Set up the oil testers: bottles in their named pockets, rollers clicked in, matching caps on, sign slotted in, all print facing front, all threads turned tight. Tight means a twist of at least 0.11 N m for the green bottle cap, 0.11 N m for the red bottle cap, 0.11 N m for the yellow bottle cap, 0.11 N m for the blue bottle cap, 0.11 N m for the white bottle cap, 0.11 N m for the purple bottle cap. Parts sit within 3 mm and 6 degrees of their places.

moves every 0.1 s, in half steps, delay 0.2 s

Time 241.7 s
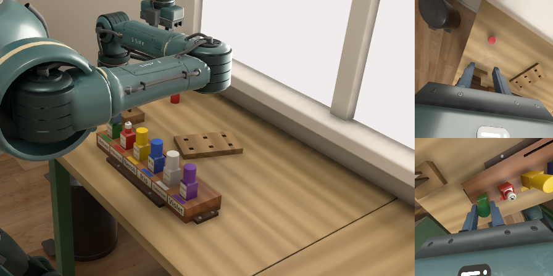C530 R455656541500600500534500406026e506597484 L477638604499600501578501438040e403579595

R502502501500612500500
R502502501500574500500
R500500500498532499512
hold
R500500500500502500500
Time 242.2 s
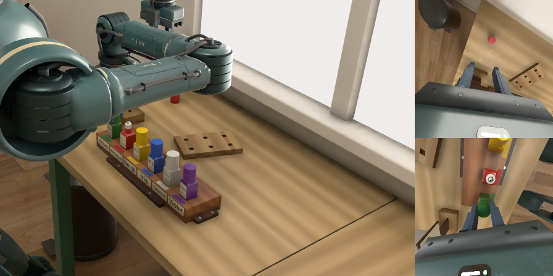C530 R455656541500600501454501411026e506597484 L477638604499600501578501438040e403579595

hold
hold
hold
R500480500 L507518505500498500504
R505460498 L516538509500494500500
R531450494 L526564516500488500500
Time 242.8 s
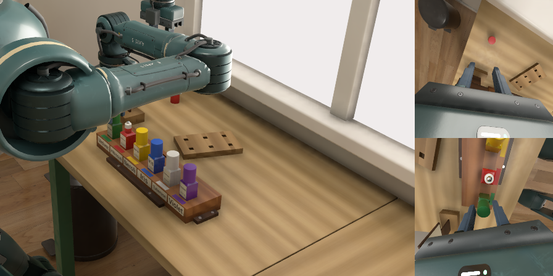C530 R455656541500600500452500412038e506597484 L477639604499600501578501438040e403579595

R560454487 L535582520500484500500
R585468480 L538592523500484500500
R597484477 L538590523503484499500
R602490477 L527572518503488499500
R604490476 L518552510
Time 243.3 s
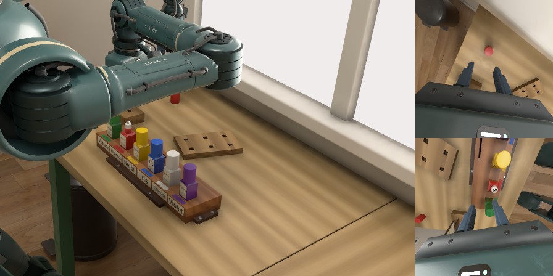C530 R466645539500600501452500412038e511592477 L484655608499600500584501446044e412589593

R605490474 L508526506500498500500
R604490476 L504508502500498500500
R604490476
R604492476
R604492476 L500500500
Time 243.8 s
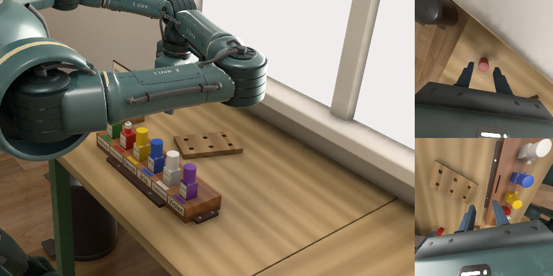C530 R493643532499600501452500412038e519592461 L488667611499600501588501452044e418596589

R606490477
R606490477
R604490476
R602492477
R599490478
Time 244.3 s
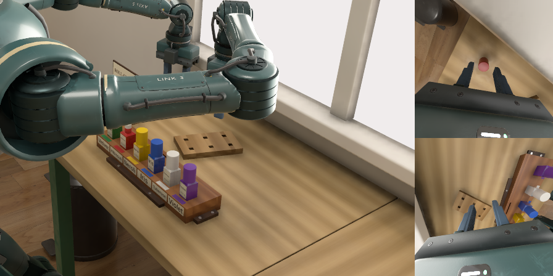C530 R520640526499600500452500412038e522591451 L488667611499600501588501452044e418596589

R578492482
R557494486
R529498493
hold
hold
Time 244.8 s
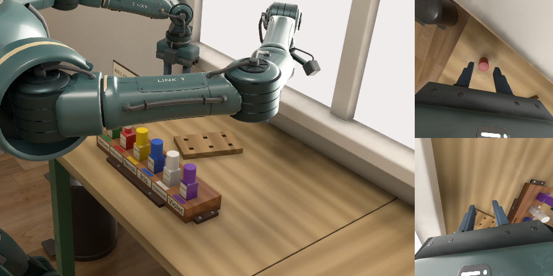C530 R542638521499600500453500412038e523591448 L488667611499600501588501452044e418596589

R500500500
L500502500
L500516500
L500534500498500499500
L500544500
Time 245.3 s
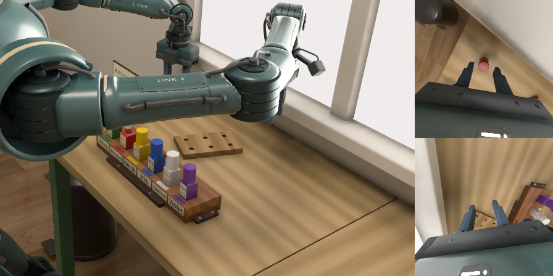C530 R544638521500600500452500412038e523591448 L488667611499600501588501452044e418596589

L500542500
L500524500
hold
hold
L500500500500500500460
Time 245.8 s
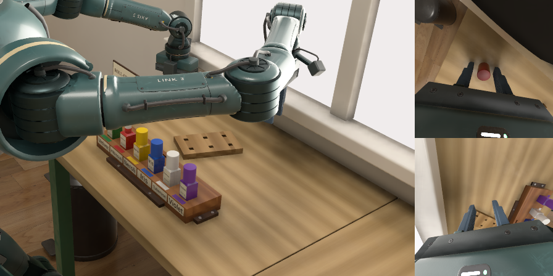C530 R544638521500600500452500412038e523591448 L488676611499600500588501452044e419601588

L500500500500500500460
L500500500500500500460
L500500500500500500467
hold
hold
hold
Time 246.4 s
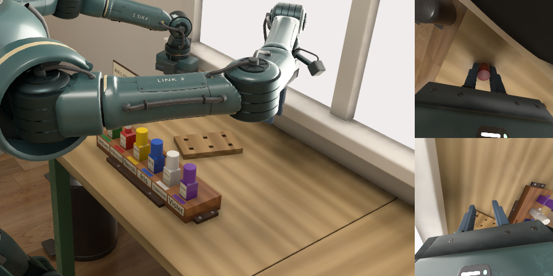C530 R544638521500600500452500412038e523591448 L488676611499600500588501452025e419601588

hold
L498482495500492500500
L495466482500476500500
L489456460500446500500
L483460440499418502500e471452516
L479458428500402500500e467450516
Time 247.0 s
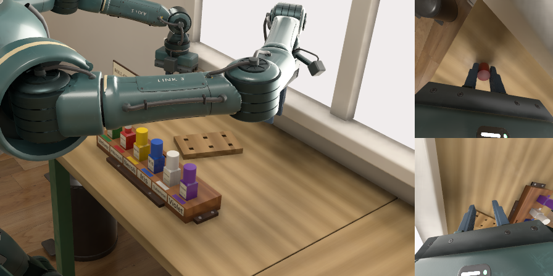C530 R544638521500600500452500412038e523591448 L487671609500600500593501462025e418598590

L477458422500394500500e475452511
L476458420500390500500
L476460420499388502500
L476464420497388501500
L477466418498386499500
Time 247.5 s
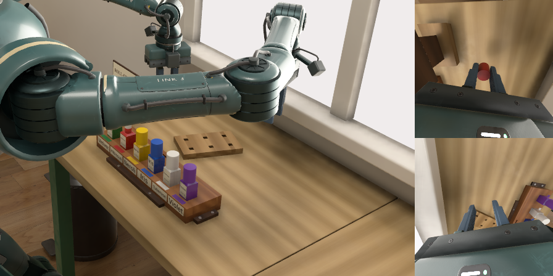C530 R544638521500600500452500412038e523591448 L482660590500600501587500549025e410586593

L477466418500386500500
L477468418500386500500e501454487
L479472419500388500500e505452483
L477476418500386500500
L476482420499386502500
